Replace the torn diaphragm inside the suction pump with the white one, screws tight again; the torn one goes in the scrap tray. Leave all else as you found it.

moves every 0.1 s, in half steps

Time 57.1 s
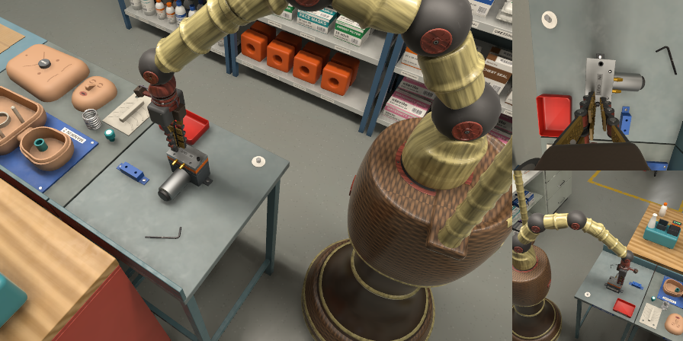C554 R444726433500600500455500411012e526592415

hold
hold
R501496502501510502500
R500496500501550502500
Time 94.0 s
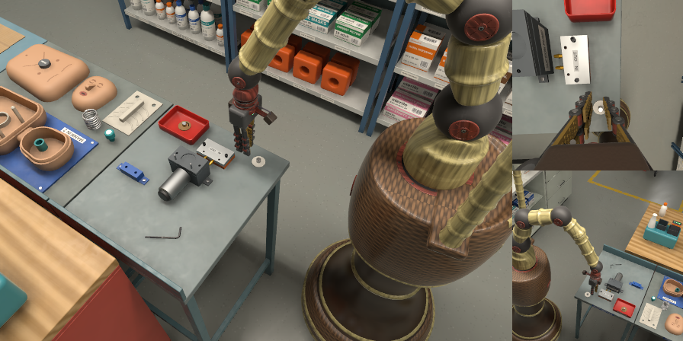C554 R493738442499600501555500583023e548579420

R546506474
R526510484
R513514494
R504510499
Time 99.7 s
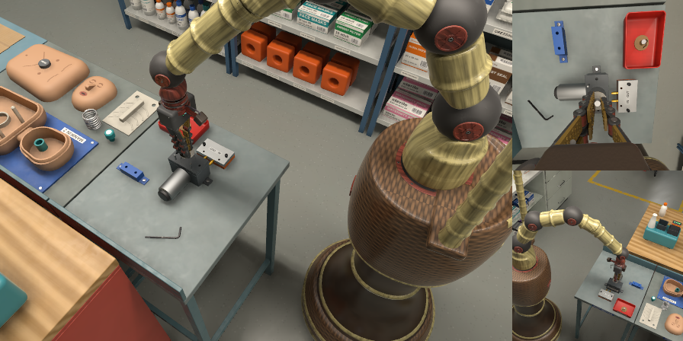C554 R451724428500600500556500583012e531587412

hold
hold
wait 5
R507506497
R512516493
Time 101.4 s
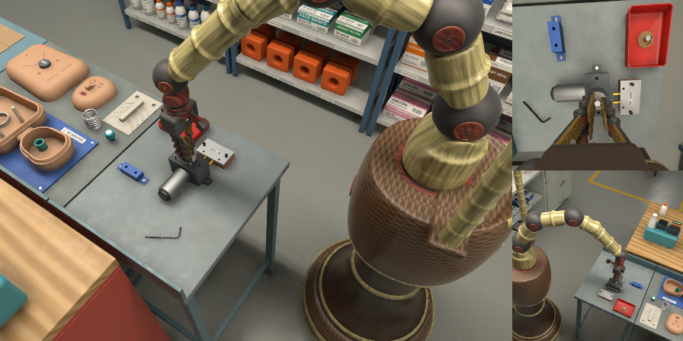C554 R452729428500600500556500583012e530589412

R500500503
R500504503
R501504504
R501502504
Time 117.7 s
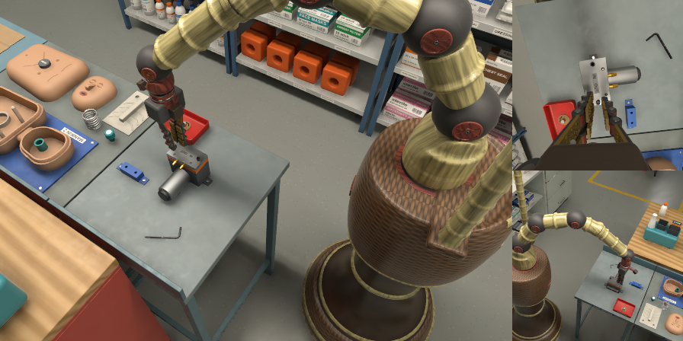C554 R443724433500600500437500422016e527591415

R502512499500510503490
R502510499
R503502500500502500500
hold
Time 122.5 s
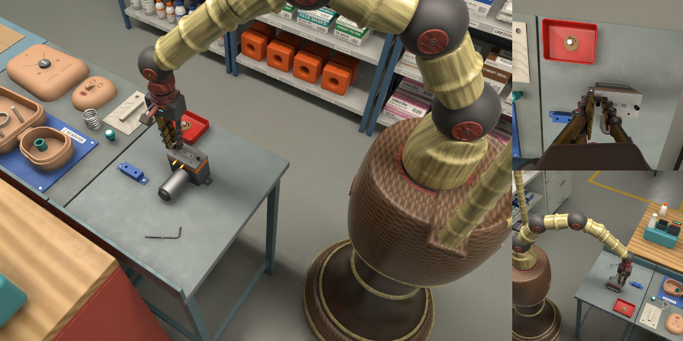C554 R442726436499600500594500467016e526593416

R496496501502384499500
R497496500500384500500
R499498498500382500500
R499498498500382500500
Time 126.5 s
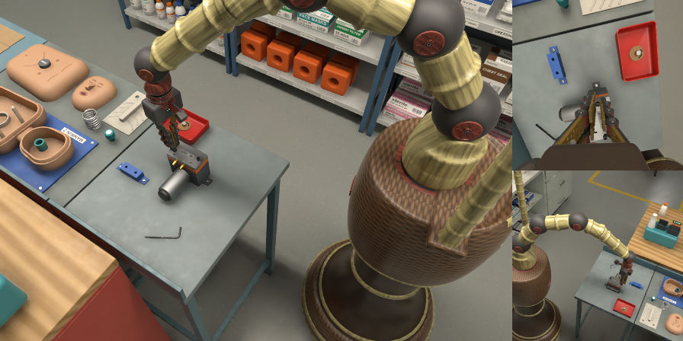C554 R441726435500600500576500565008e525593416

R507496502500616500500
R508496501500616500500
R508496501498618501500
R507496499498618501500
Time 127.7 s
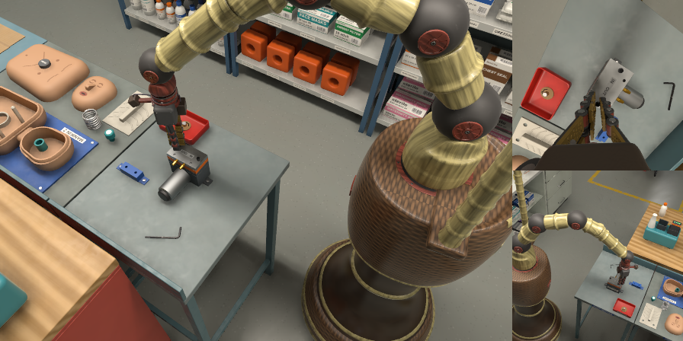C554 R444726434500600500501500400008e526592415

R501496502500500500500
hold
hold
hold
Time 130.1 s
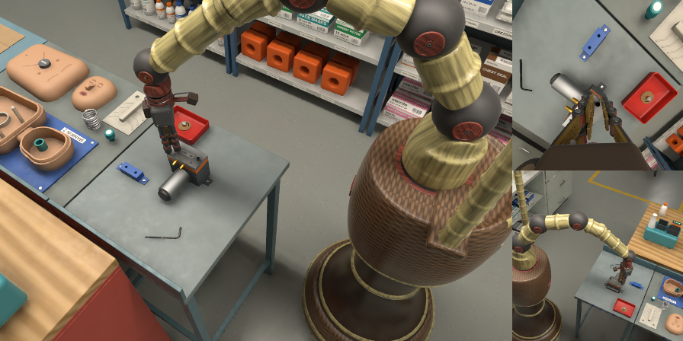C554 R440726434500600500484499599016e524593415

R506496495500384500500
R507496497500384500500
R507496497502384499500
R509498498502384499500
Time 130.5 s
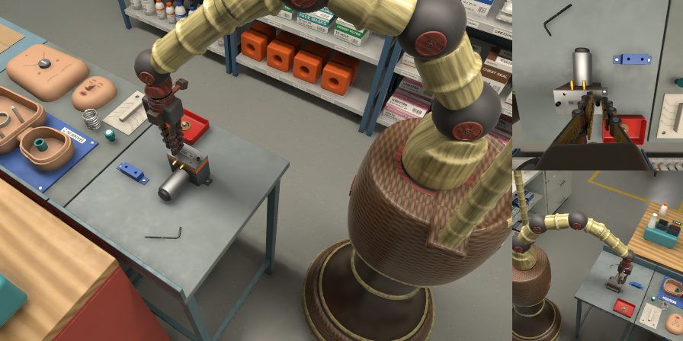C554 R441726433500600500409500541016e525593415

R510498500500382500491
R510498502500382500500
R508496504500392500500
R507496502500432500500
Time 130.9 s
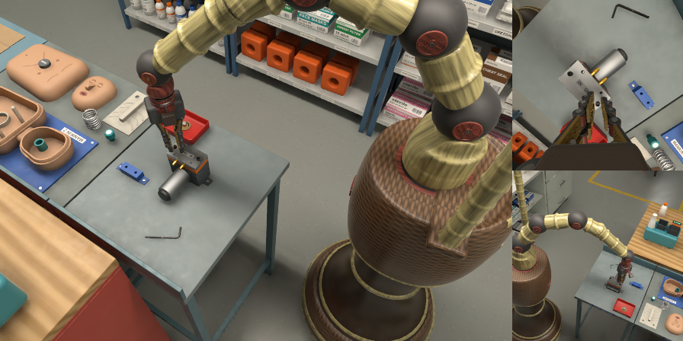C554 R443727433500600500409500459011e525592415

hold
R503496500500496500500
hold
R503496500500500500497
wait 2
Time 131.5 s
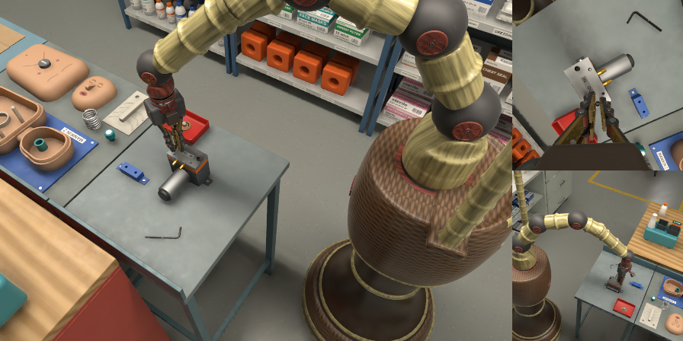C554 R443726433500600500414500449008e525592415

R502496499498550501500
R499496498498598501500
R497496500500614500500
R497496500500616500500
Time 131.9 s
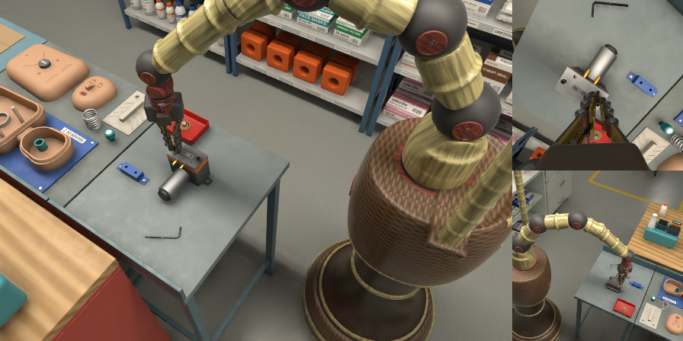C554 R442726433500600500400500503008e525592414

R497496503498618501500
R497496503498618501500
R498496504498616501500
R498496504498616501500
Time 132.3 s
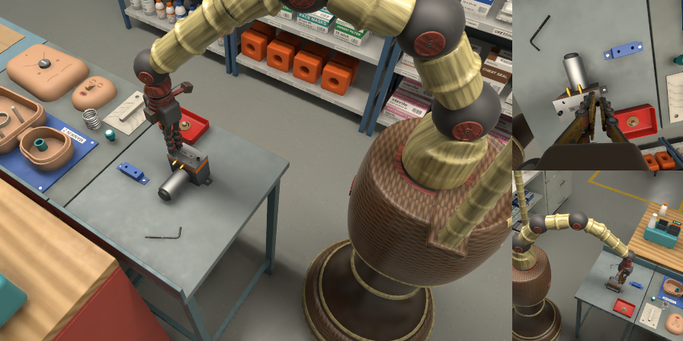C554 R441726433500600500438500578008e524593415

R499496506500616500500
R499496506500618500500
R502496506500618503500
R502496506500616503500
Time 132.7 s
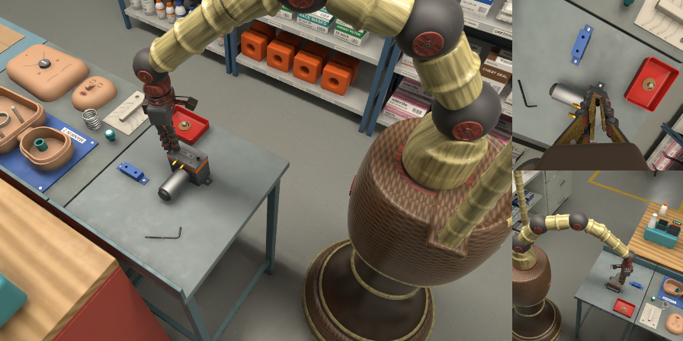C554 R441726434500600500521500598008e524593415

R505496506498616501500
R505496506498618501500
R507496505498618501500
R507496502500616500500
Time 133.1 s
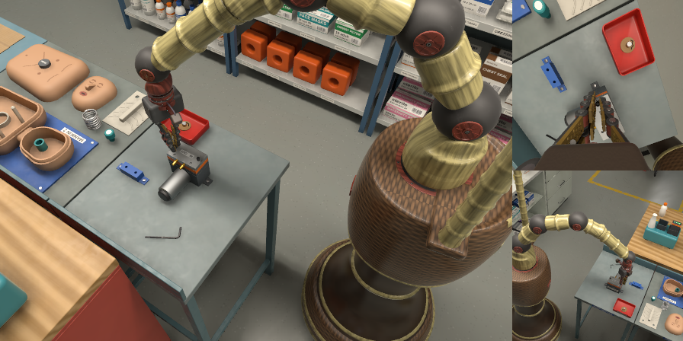C554 R441726435500600500583500557008e524593416

R507496502500616500500
R508496501498616501500
R507496499498618501500
R507496499498618501500
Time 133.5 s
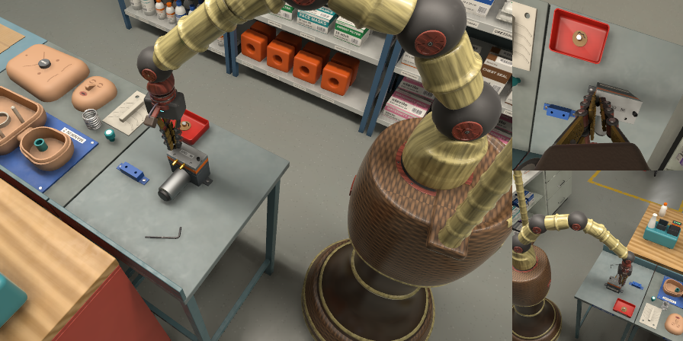C554 R442727436500600500593500463008e525593416

R507496497500616500500
R507496497500616500500
R505496496498618501500
R505496496498610501508
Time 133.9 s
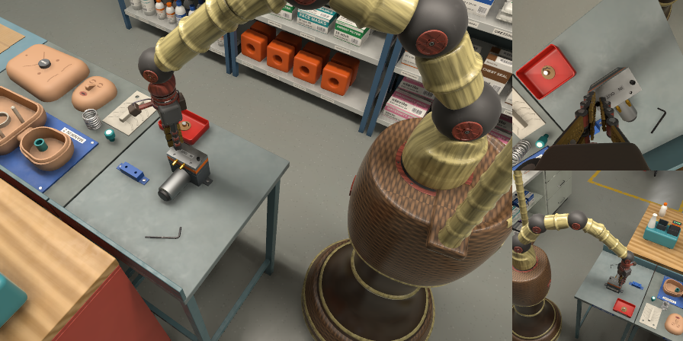C554 R443727435500600500531500405008e526592416

R503496497500568500500
R503496500500524500500
hold
hold
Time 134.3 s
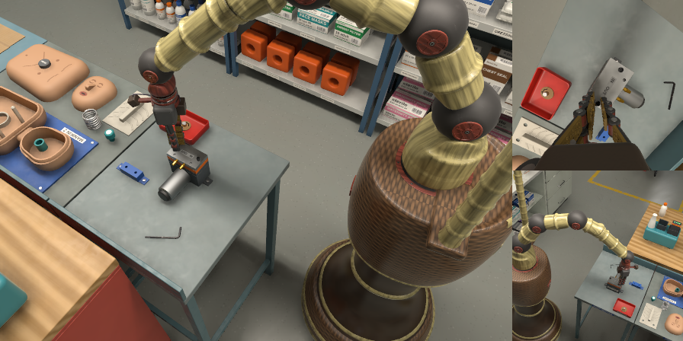C554 R443726434500600500501500400015e526592415

hold
R503496500500492500500
R503496503500452500500
R502496506500408500500
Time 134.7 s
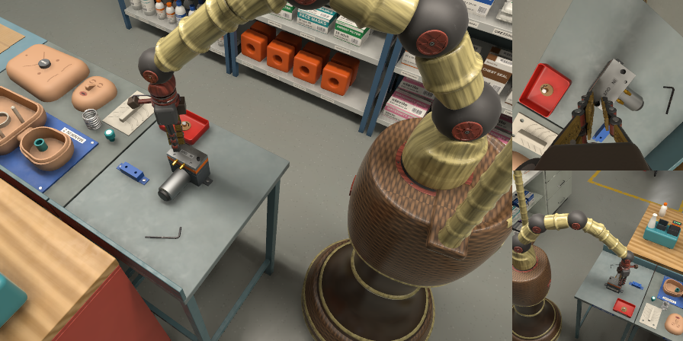C554 R443726434500600500516500401016e526592415

R501498507500388500500
R499498506500384500500
R498496504500382500500
R497496503501382502500
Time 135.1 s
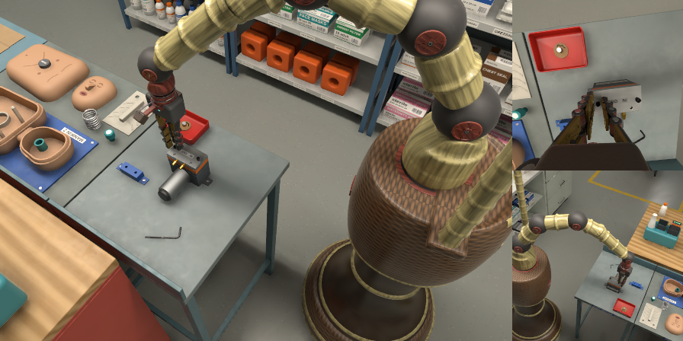C554 R443727436500600500585500447016e525592416

R498496501501384502500
R498496501500384500500
R497496500502384499500
R497498500502382499500
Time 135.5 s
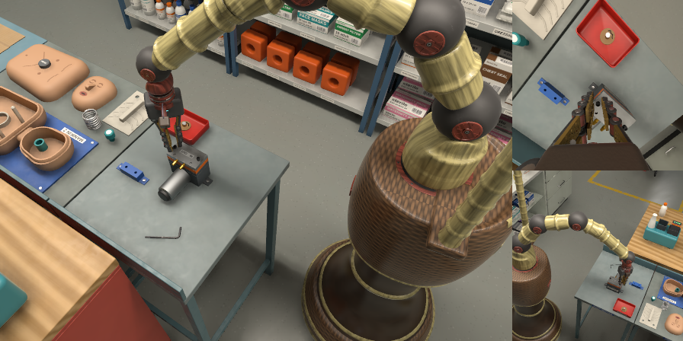C554 R441727436500600500595500531016e524593416

R497496497500382500500
R497494497500384500500
R499494496500384500500
R501496494500384500500
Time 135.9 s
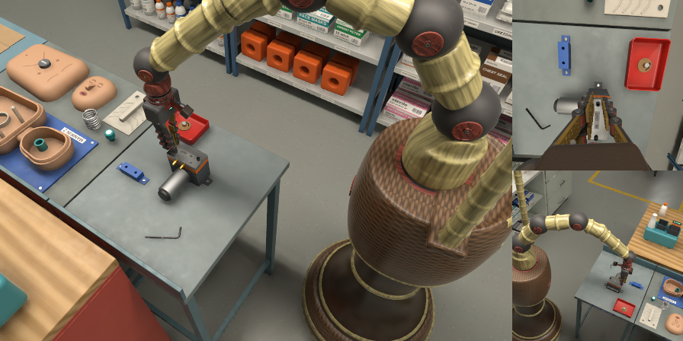C554 R440726435500600500547500588016e524593416

R503498495500384500500
R503498495501382502500
R505496496501382502500
R506494495500384500500
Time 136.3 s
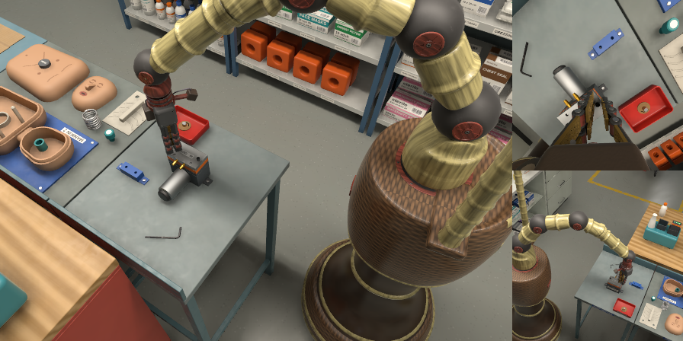C554 R440727433499600500452500588016e524593415

R507496497502384499500
R507498497502384499500
R509498498500384500500
R510496500500382500491
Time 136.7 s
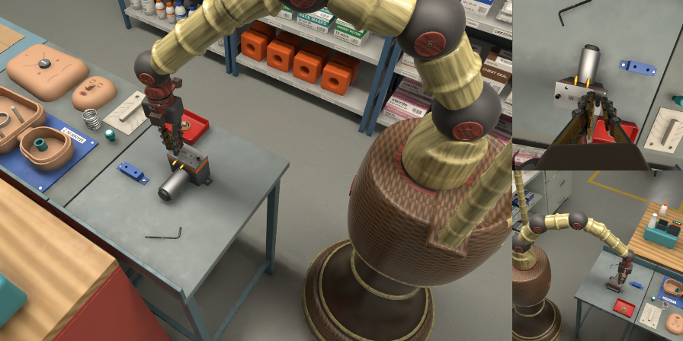C554 R442727433500600500402500521016e525593414

R510496502500382500500
R508496501500392500500
R507496502500432500500
R504496502
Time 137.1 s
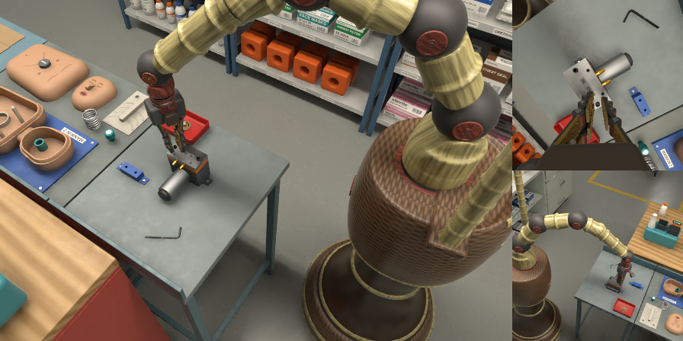C554 R443727433500600500413500450013e525592415

R501496502500496500500
hold
hold
R503496500501500502497
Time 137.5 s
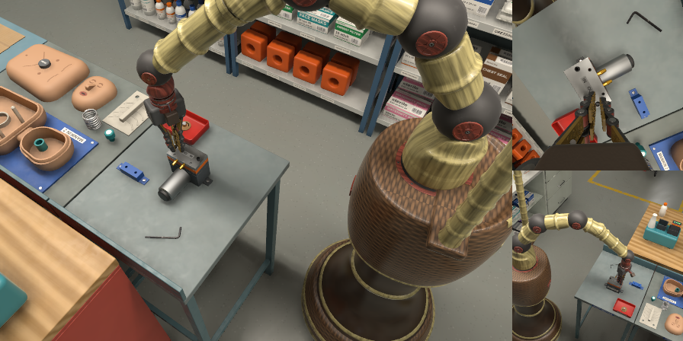C554 R443727433500600500414500449008e525592415

hold
hold
R500496500498550501500
R497496500498598501500
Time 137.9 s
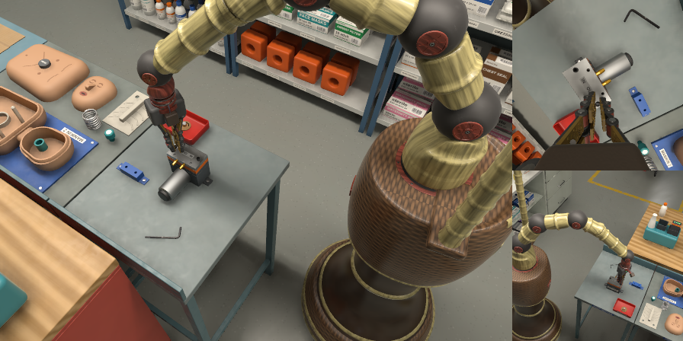C554 R443727433500600500408500461008e525592414

R497496500498614501500
R496496501498616501500
R497496503498618501500
R498496504498618501500
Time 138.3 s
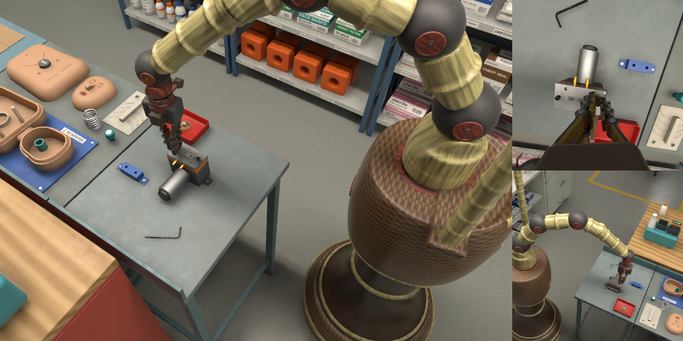C554 R441727433500600500411500545008e524593415

R498496504498616501500
R499496506498616501500
R499496506500616500500
R502496506500616500500
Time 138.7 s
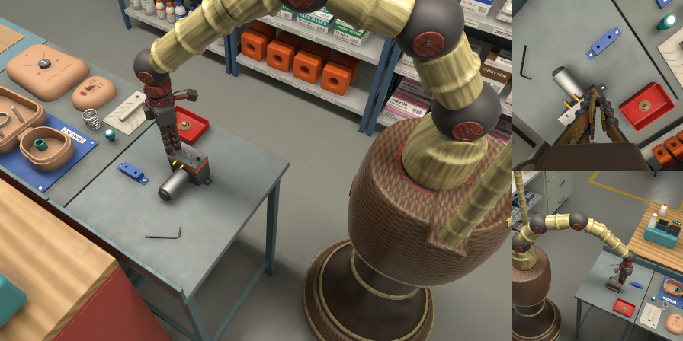C554 R440727434500600500477500597008e524593415

R502496506498618501500
R505496506498618501500
R505496506498616501500
R507496505498616501500
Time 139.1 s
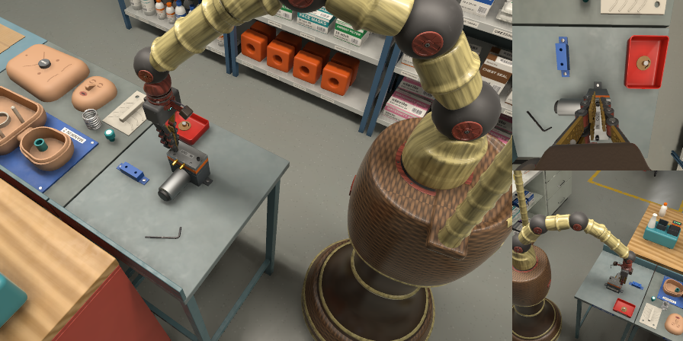C554 R441727435500600500560500580008e524593416

R508496504500618500500
R507496502500618500500
R508496501498616501500
R508496501498616501500
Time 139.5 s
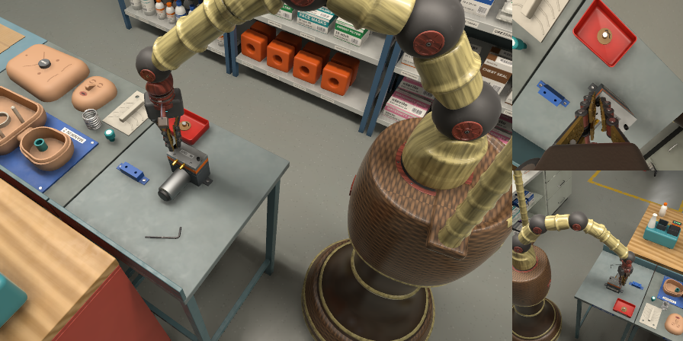C554 R442727436500600500599500516008e525593416

R507496499500618500500
R507496497500618500500
R507496497498616501500
R506496495498616501500
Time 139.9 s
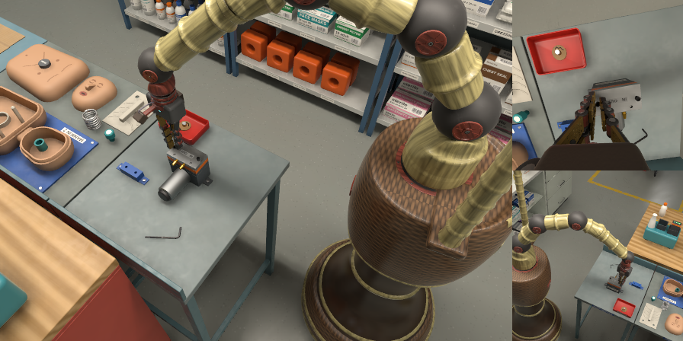C554 R443727435500600500569500427008e525592416

R505496496498616501500
R503496495498608501508
R503496497498568501500
R502496499500526500500
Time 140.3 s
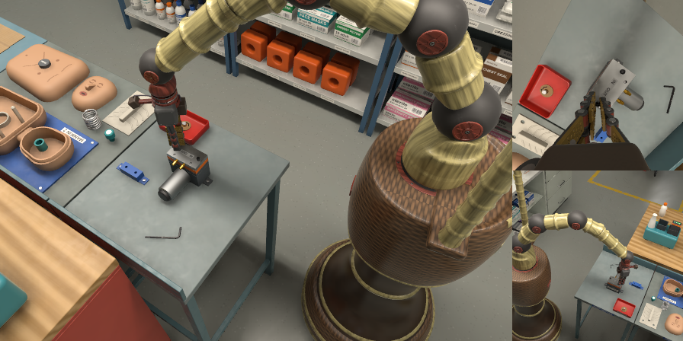C554 R444727434500600500506500400008e526592415

hold
hold
R504498502
R504498502498492501500
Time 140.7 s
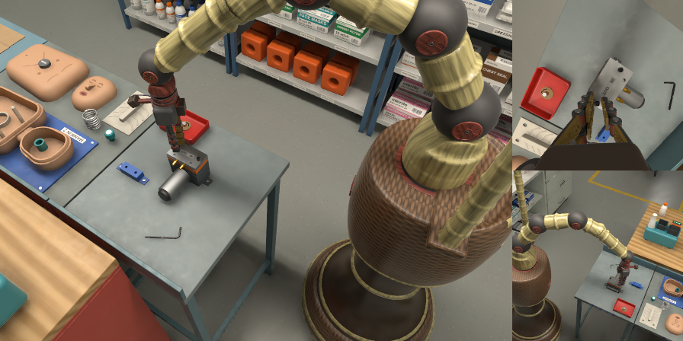C554 R443727434500600500501500400016e525592415

R503496503500452500500
R502496506500408500500
R501496507500386500500
R499496506500384500500
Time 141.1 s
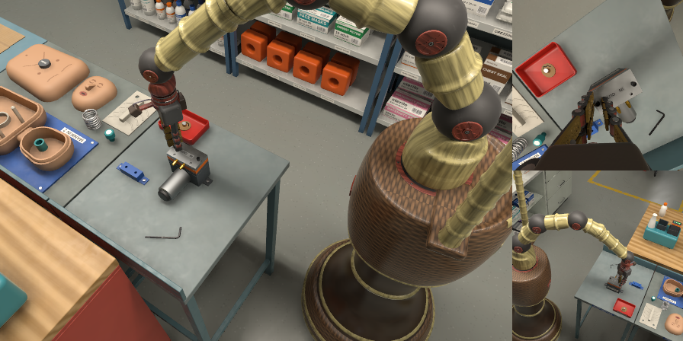C554 R443727435500600500545500411016e525592416

R498496504500384500500
R498496504500382500500
R497496503501382502500
R497496503501384502500
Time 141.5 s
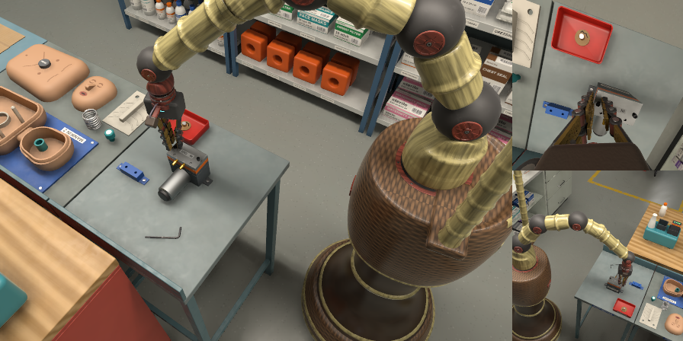C554 R442727436500600500597500478016e525593416

R497496500502384499500
R499496498502384499500
R497498497500382500500
R499496496500382500500
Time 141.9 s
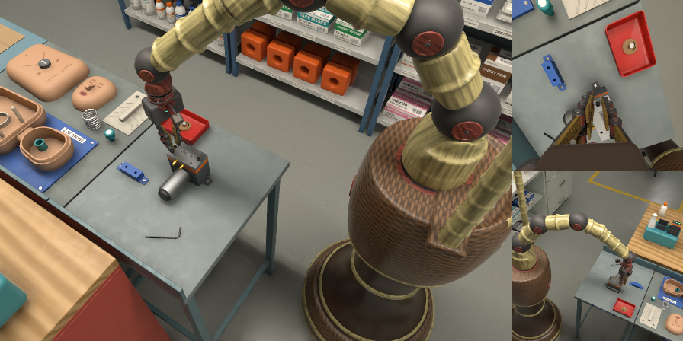C554 R441727435500600500573500569016e524593416

R499496496500384500500
R501496494500384500500
R503496495500384500500
R503496495501384502500
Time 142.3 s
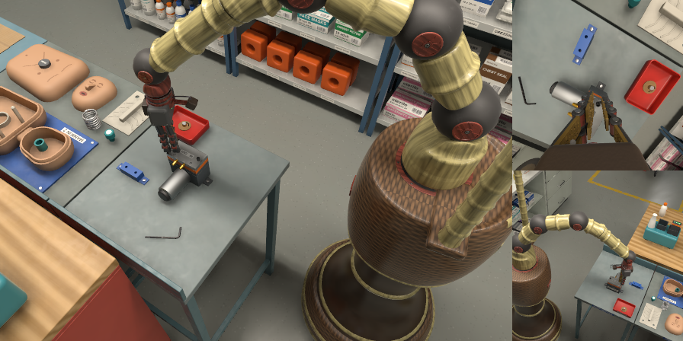C554 R440727434500600500495500600016e524593415

R505496496501382502500
R506496495502382499500
R507496497502384499500
R507498497500384500500
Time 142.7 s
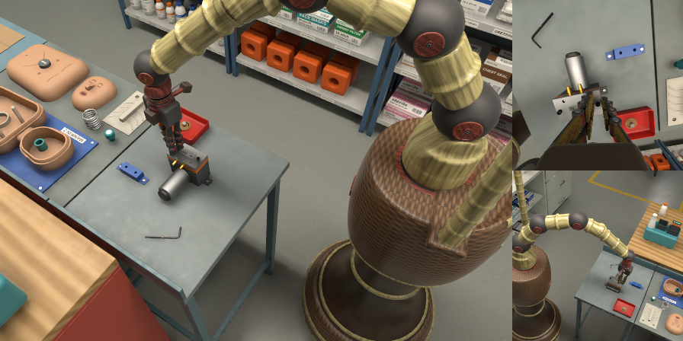C554 R441727433500600500420500560016e524593415

R509498498500384500500
R510496500500384500491
R508496501500382500500
R508496504500390500500
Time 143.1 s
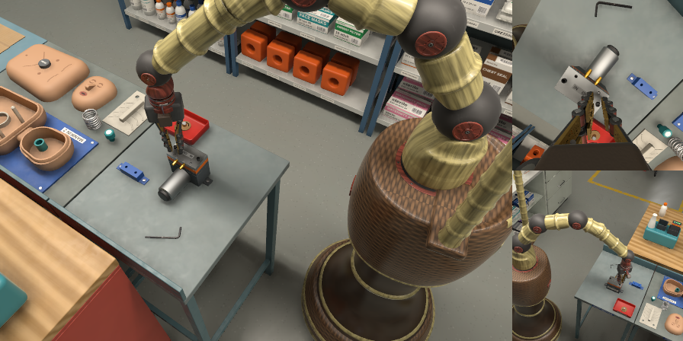C554 R442727433500600500403500477016e525592415

R507496502500432500500
R504496502501476502500
hold
R503496500500500500500
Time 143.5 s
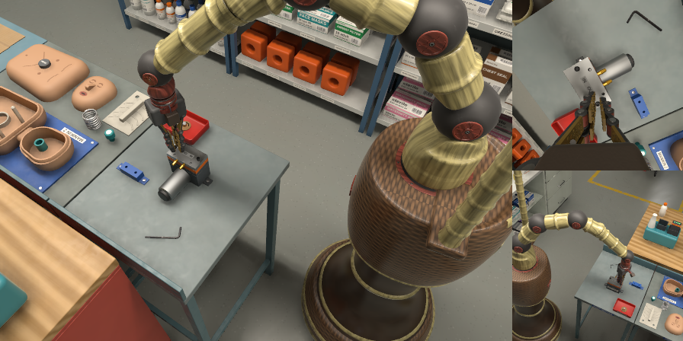C554 R443727433499600500414500449008e525592415

hold
R503496500500500500497
hold
hold
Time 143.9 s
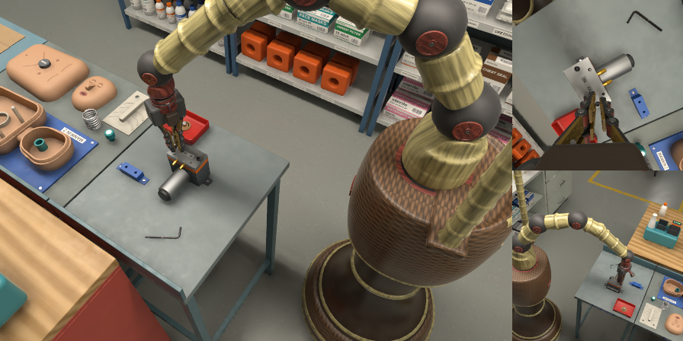C554 R443727433500600500414500449008e525592415

R500496500498550501500
R499496498498598501500
R497496500500614500500
R496496501500616500500
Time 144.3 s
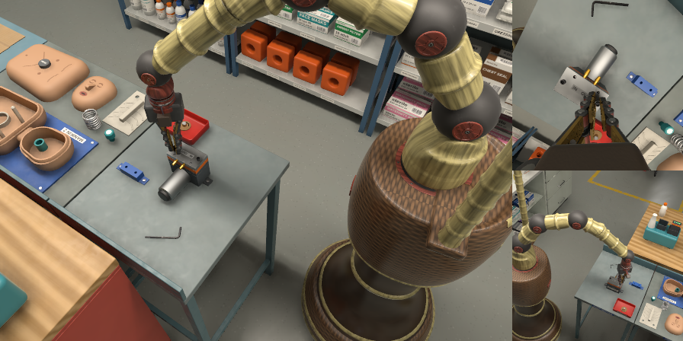C554 R442727433500600500400500503008e525592414

R497496503498618501500
R497496503498612501500
R500496503498584501500
R501496502498556501500
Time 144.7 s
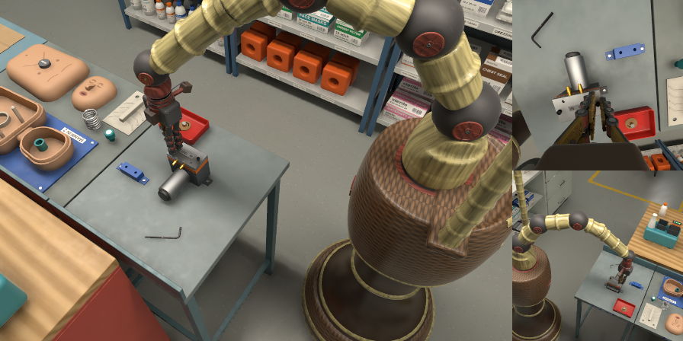C554 R441727433500600500431500572008e524593415

R501496502500542500500
R501496502500538500500
R501496502498538501500
R501496502500544503500
